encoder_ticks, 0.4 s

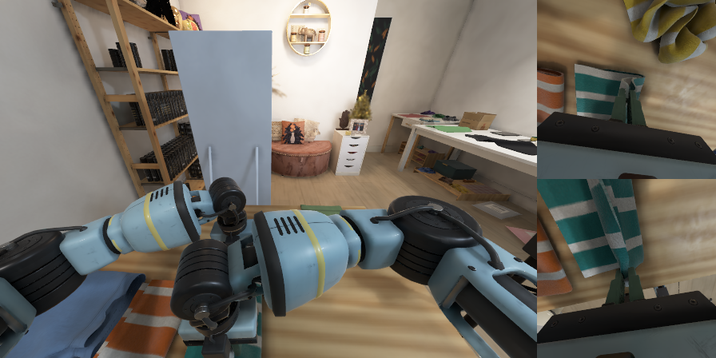R joints 119 0 -94 104 -89 90 104, 355 67 387, 0 -8 -100, 1 -100 8, 9. L joints 108 23 -79 88 -98 92 64, 543 74 385, 1 -9 -100, -1 -100 9, 5. Torso joints 386. Base. Head 0 29. Camera 213 1 816, 88 0 -48, 0 -100 0
3400,2048,976,3231,1030,3072,3226,9,3274,2307,1149,3054,931,3091,2773,5,386,0,0,2048,2047,2373

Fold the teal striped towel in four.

3367,1954,949,3126,998,3052,3220,5,3229,2400,1154,3103,921,3046,2726,0,386,0,0,2048,2047,2374
